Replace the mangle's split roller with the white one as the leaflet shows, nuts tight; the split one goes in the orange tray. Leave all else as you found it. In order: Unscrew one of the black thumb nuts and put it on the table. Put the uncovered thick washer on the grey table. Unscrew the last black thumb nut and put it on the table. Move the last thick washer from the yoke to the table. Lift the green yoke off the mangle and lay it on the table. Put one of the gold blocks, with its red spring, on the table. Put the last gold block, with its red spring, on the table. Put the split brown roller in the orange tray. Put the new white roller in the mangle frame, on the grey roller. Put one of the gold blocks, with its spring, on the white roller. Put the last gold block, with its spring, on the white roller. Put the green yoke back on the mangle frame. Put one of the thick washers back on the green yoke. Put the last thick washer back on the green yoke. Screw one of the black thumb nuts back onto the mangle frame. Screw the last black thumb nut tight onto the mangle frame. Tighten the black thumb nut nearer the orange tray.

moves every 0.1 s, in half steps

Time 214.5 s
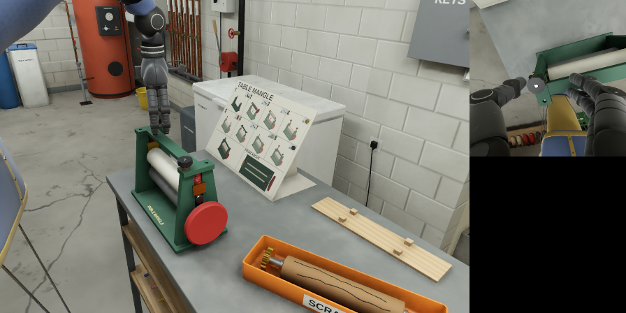C527 R447585471500600500527500404079t500448677i515550678m485550678e474462371

hold
R493504515500460500500t500508494i500492492m500492492
R490508525500418500500t500512488i500488487m500488487e479484526
R489512527500398500500t500512485i500487483m500487483e471478533
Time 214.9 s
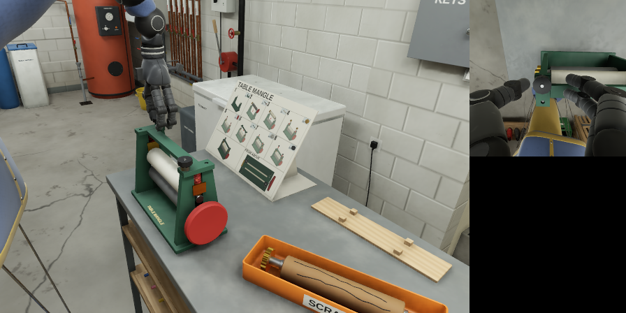C527 R446586474500600500560500420058t500458669i515539669m485539668e472460374

R488516521500396500500t500512487i500488489m500488489
R493514513502398500500i500489494m500489494
R496512504502402500500t500505497i500490499m500490499
R498506498502434500500t500503499i500487499m500488499
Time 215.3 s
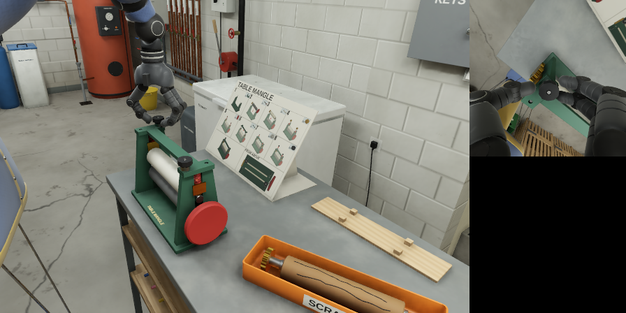C527 R445589476500600500598500479035t500468658i515526660m485526660e467456378

R498500500500474500500t500503500i500489500m500489500
R498498500500500500500t500506501i500495500m500495500
R496498502500514500500t500511501i500501500m500501500
R494498503500544500500t500501499i500498498m500498498e508510501
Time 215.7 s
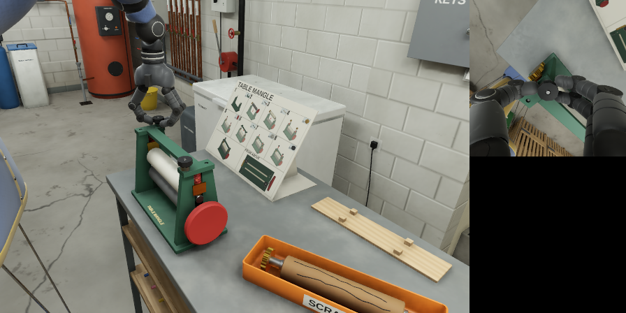C527 R445589476500600500597500477025t500474660i515521661m485522661e467456378

R496498502500578498500t500503497i500493497m500493497
R498498502500596498500t500507494i500488494m500487494
R496498502500600500500t500510494i500488494m500486494
R496498504500602500500t500512495i500488495m500486494
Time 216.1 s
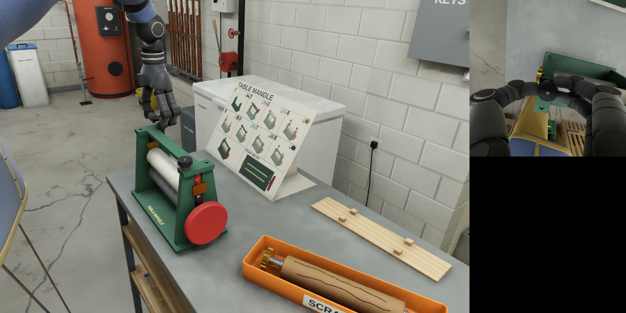C527 R445590476500600500568500427022t500475657i515518660m485520660e471461377

R496496504498604500500m500486494e522530502
R496496504498604500500
R496496504500602500500
R496496504500602498500e522528502
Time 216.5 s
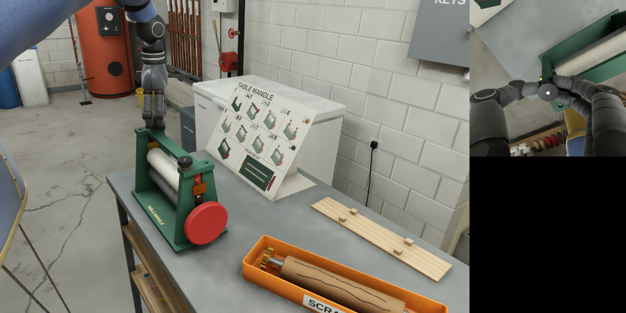C527 R446590476500600501492501400021t500475658i515518660m485520661e477467377

R498496504498604498500
R497496506498602500500
R498496504500602500500e518528502
R498496504500602500500
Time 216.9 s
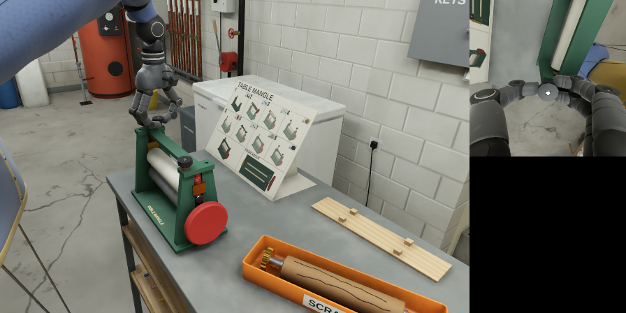C527 R446590476500600501433500425021t500475658i515518660m485520661e481473377

R498496504498602500500
R500498504498602500500e515526505
R500496504498602500500
R498496504498602500500
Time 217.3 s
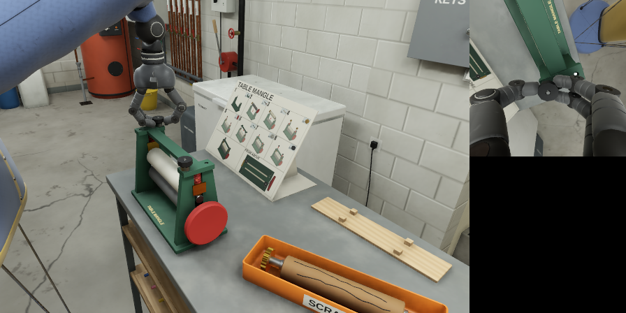C527 R445590476500600500400500498021t500475658i515518660m485520661e484478377

R500498504500602500500e514526503
R500496502500602500500
R500496502498600500500
R500498502498596500500e498498500
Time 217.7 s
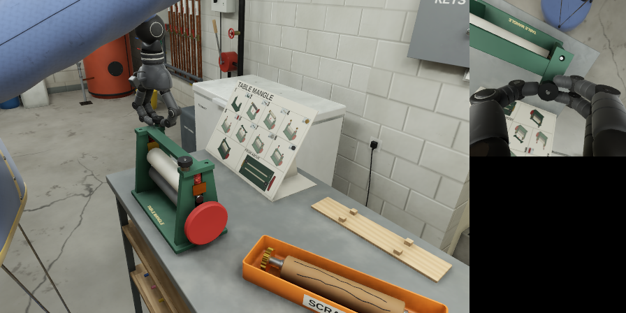C527 R445590476500600500424500565021t500475658i515518660m485520661e487483378

R498496502500590500500e487476495
R498496502500580500500e479462494
R500496500500564502500e475456492
R500496500500538502500
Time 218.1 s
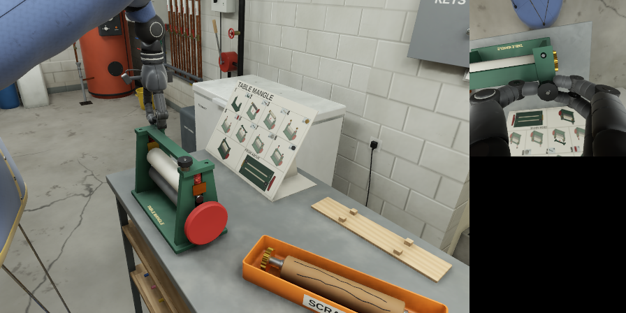C527 R445590476501600500466500594021t500475658i515518660m485520661e482476377

R500496500500516500500e493488495
hold
hold
R500496500500536502500e508508497
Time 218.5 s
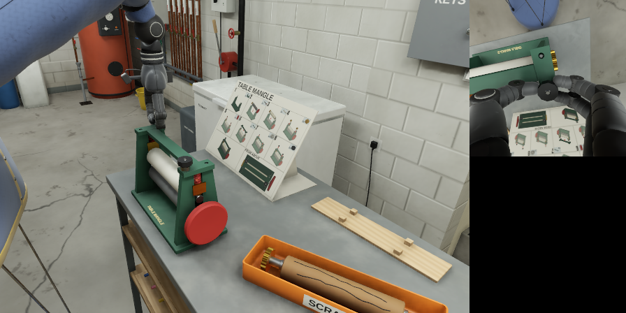C527 R445590476501600500469500595021t500475658i515518660m485520661e481474377

R498496500500572502500e494488497
R498496500500588500500e494488497
R498496500500586500500
R498496500500576500500m500486492e514520497
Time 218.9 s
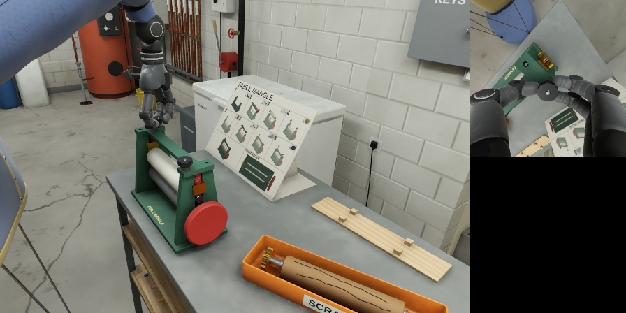C527 R445590476500600500530500596021t500475658i515517660m485520661e481473377

R498496500500562500500
R498496500500538500500
hold
hold
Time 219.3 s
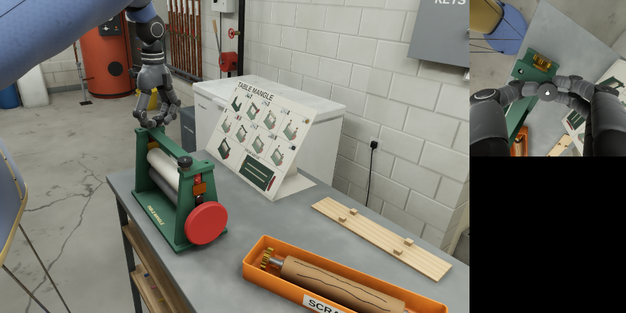C527 R445590476500600500550500587020t500475658i515516660m485519660e482476377

hold
R498494498t500505498i500495498m500493497
Rt500499500i500499500m500499500
Rt500498500i500501500m500501500
R498494498t500497499i500503499m500502499
Rt500497500i500504499m500503499
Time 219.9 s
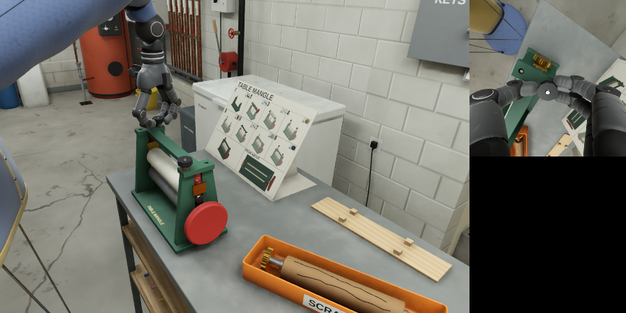C527 R445589476500600500550500586026t500472658i515520661m485522661e482475377

R498492498t500493500i500511499m500508499
R498468498500498500500t500493501i500515499m500513499
R501444494500490500500t500496501i500514499m500509500e484464478
R513440467500470500500i500506500m500504500
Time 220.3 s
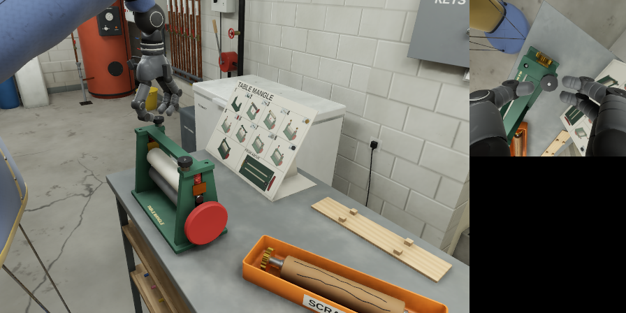C527 R446584475500600500548500588044t500466658i515533660m485532660e480472374

R525452433500448500500i500500501
R539472410500428500500i500498500
R544482399500418500500e503476389
R544490399498414500500i500499500e499480390
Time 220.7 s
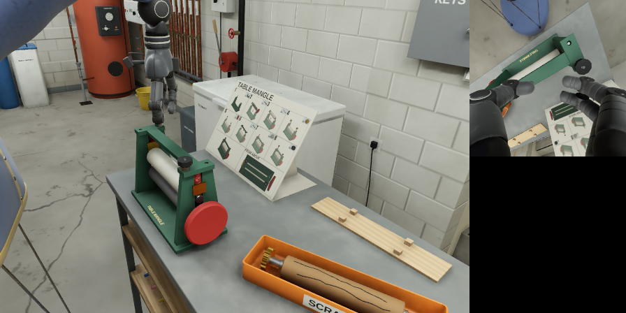C527 R453577458500600501502499600044t500466659i515533660m485533660e481465354

R540492401498414498500e497486392
R539496406498414498500e496492396
R541498405498416500500e494494398
R539502408498418500500e494500402
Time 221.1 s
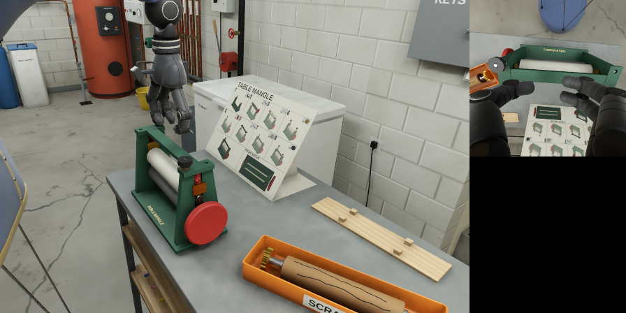C527 R463576434500600501437499578044t500466659i515533660m485533660e479463331

R539504408498418500500e492504402
R541512405498420498500e492512402
R541522403498424498500e494520402
R529538429500442498500e503526431
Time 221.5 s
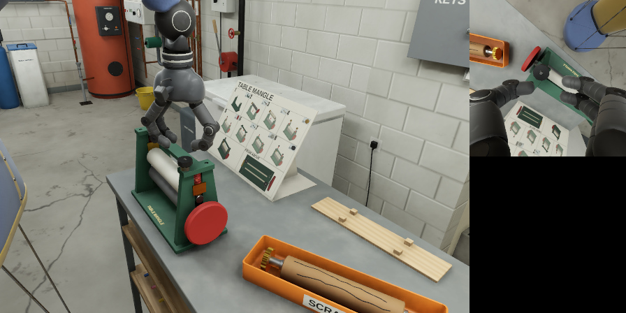C527 R472580414500600501405500532044t500466659i515532660m485533660e477465310

R514550460498462500500e513528469
R505548489498482500500e518526498
R498534500
R496516500
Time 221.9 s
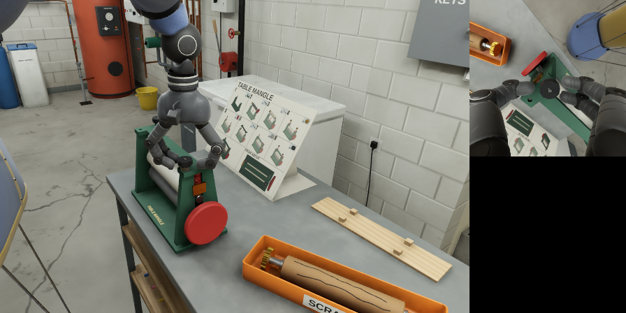C527 R473589411499600500402499521044t500466659i515532660m485533660e480470307

hold
R498496500500500498500
hold
Rt500505500i500497500m500497500
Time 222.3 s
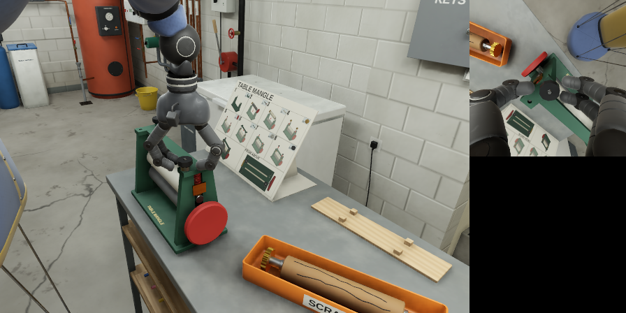C527 R473589411500600500402500521044t500466659i515532660m485533660e480470307

R496498502500502500500t500513500i500488500m500488500
R496498500500504500500i500488500m500488500
R496498500500504500500t500510500i500488500m500488500
R496498500500504500500t500496500i500495500m500499500
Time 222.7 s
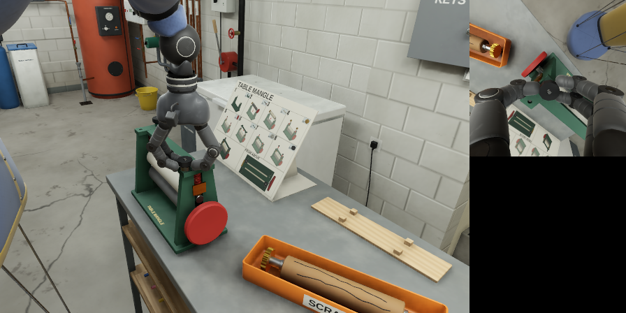C527 R473589411500600500403500523023t500477660i515521661m485523661e480470307

R496498500500508500500t500497499i500499499m500498499
R498498500500516500500t500503496i500496497m500495497
R498498500500546500500t500509494i500492495m500490495
R498498500500578500500t500510494i500491495m500489495e504510496
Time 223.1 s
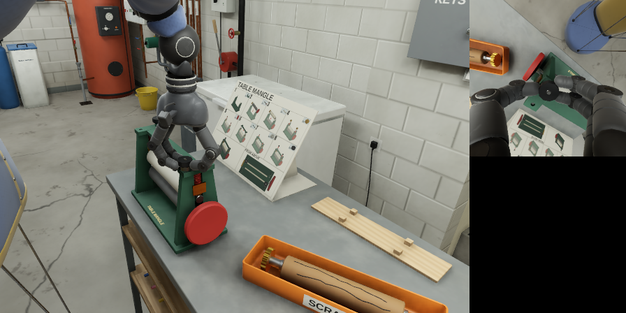C527 R473590411500600500411500545021t500477657i515519659m485521660e481471307

R498498500500594500500t500511495i500489495m500487495
R498496502500598500500t500510496i500489496
R498496500500596500500e506512495
R498496500498582500500
